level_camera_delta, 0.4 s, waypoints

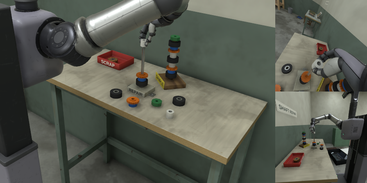R 45 377 1085, -31 94 -13, -39 0 92, 21, tips 13 21 105, 20 55 105, 5 55 105, -8 36 47. Base. Camera 1396, 2 48 87, 100 -4 0

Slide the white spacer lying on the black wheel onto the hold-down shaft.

R500591500500500500485t501512497i499494498m500494498r500500500 B500500500
